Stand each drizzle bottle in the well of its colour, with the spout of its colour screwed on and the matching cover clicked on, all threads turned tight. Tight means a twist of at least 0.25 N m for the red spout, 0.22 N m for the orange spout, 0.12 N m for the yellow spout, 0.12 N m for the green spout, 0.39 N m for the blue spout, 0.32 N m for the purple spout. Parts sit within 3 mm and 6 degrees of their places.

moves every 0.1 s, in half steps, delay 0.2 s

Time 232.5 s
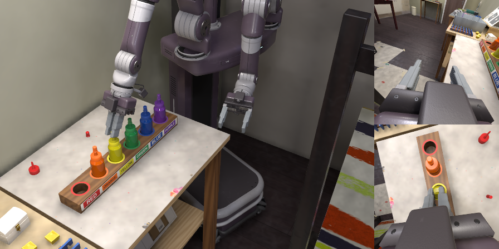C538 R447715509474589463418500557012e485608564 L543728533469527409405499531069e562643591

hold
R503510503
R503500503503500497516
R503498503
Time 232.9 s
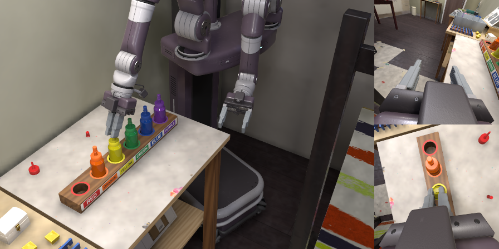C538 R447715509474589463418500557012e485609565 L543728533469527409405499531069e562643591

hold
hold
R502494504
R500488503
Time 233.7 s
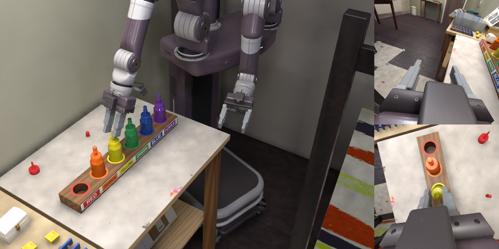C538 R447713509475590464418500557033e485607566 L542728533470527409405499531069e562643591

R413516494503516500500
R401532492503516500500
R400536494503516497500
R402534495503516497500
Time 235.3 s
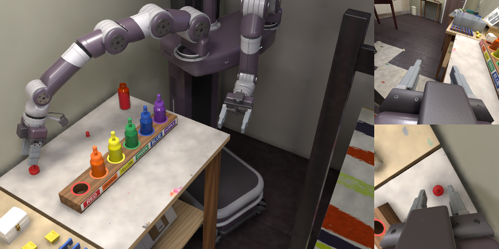C538 R381735502473594478439501579050e447654555 L542728533470527409405499531069e562643591

hold
R502512501
R502526501
R502536501500502503500
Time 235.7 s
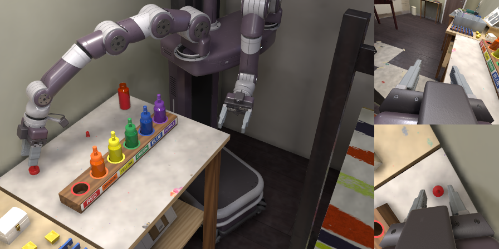C538 R380736502472593478439501579050e447655554 L542728533470527409405499531069e562643591

R503538503
R503532503
R503526503
R502514501
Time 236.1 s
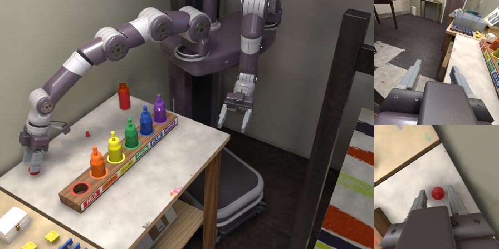C538 R380743502471593478440500580050e447660554 L542728533470527409405499531069e562643591

R502504501500500500460
R503500503500500500460
R503498503500500500462
hold
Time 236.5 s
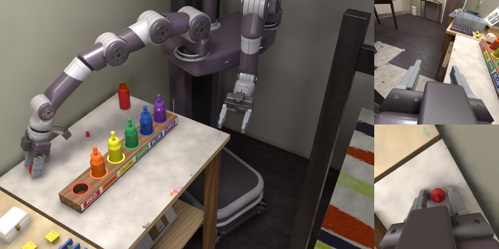C538 R380747502471593478440500580032e447664554 L542728533470527409405499531069e562643591

hold
R502488501
R503476505
R518462526500508497500
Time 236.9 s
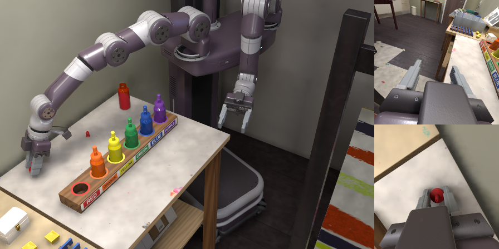C538 R380747502471593478440500580032e447663554 L542728533470527409405499531069e562643591

R537452550500518494500
R553454574501538490500
R566464593502556486500
R570470599502566486500
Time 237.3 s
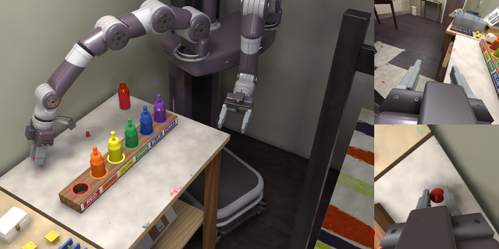C538 R385739509471594481449502586032e449651556 L542728533470527409405499531069e562643591

R569472601503570487500
R571472602505572488500
R571470602503574490500
R571470602504576493500
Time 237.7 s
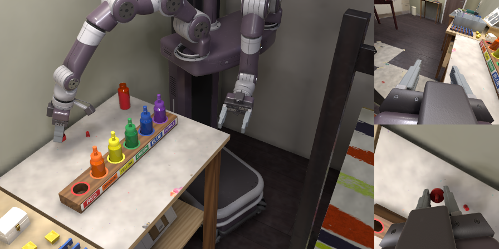C538 R400733531474596495496504600032e455631563 L542728533470527409405499531069e562643591

R571472602507576495500
R572470603508580496500
R571470602507580498500
R570470599508580499500
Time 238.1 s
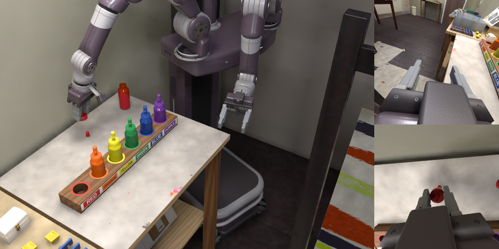C538 R415727553480597511551501586032e463619571 L542728533470527409405499531069e562643591

R572470601512584502500
R574470602512586505500
R574470602513586506500
R570476594513578503500e521478534
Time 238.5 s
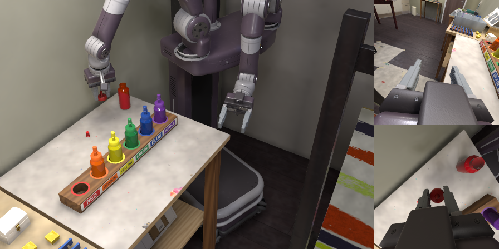C538 R430721575491596526592498540032e471611579 L542728533470527409405499531069e562643591

R563486583510564503500e515484531
R540498555507538501500e504496520
R519508527503516500500e495506506
R508508509502506501500e494506500
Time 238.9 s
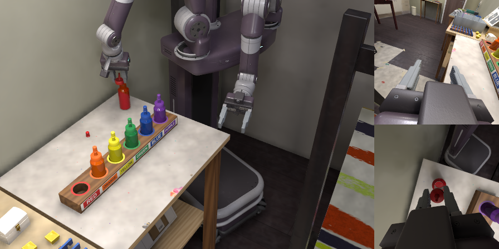C538 R444717594503594534599500489032e478606588 L542728533470527409405499531069e562643591

Re496504499
hold
R502498501500500500500
hold
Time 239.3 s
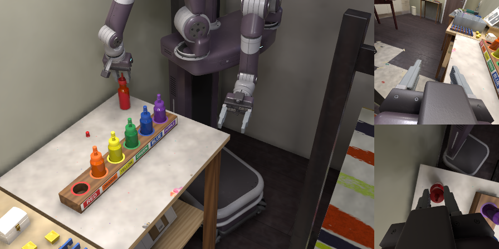C538 R445718595505593535599501485032e477606589 L542728533470527409405499531069e562643591

R500504503503500497500
R500510506505500497500
R499514504505502497500
R499516504503502497500
R502514504501500498500
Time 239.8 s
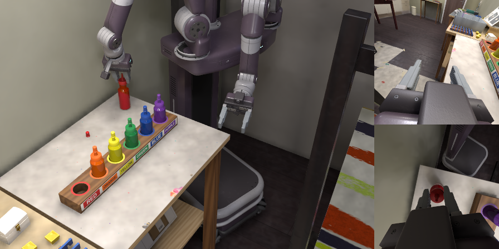C538 R445720596506593537599499485032e475608588 L542728533470527409405499531069e562643591

R503508503
hold
hold
hold
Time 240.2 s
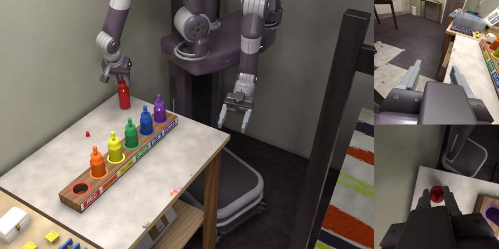C538 R445722596508592539599498484032e473610587 L542728533469527409405499531069e562643591

R502498501
R502492501
hold
R502496501
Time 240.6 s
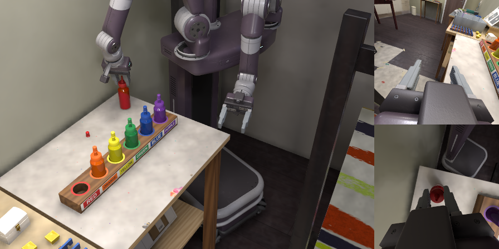C538 R445722596508592539599498484032e473610587 L542728533470527409405499531069e562643591

hold
R500502500
R502504501
R502506501
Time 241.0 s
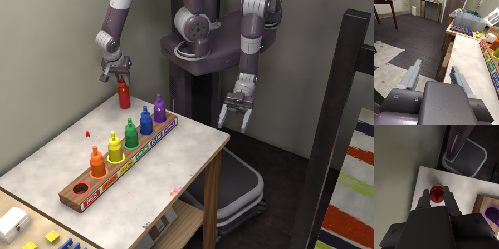C538 R444722596508592539599498484032e473610587 L542728533470527409405499531069e562643591

R502506501
R502508501
hold
hold
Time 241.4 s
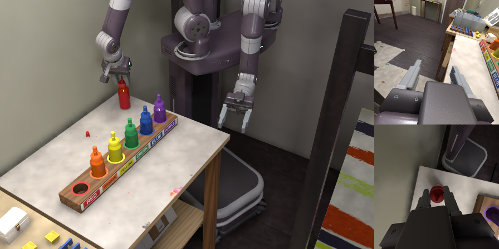C538 R445722596508592539599498484032e473610587 L543728533469527409405499531069e562643591

R500500500
R500492500
hold
R503494500
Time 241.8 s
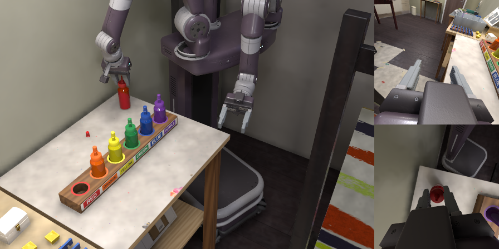C538 R444722596508592539599498484032e473610587 L542728533470527409405499531069e562643591

R503498500
R502502501
R502506501
R502506501
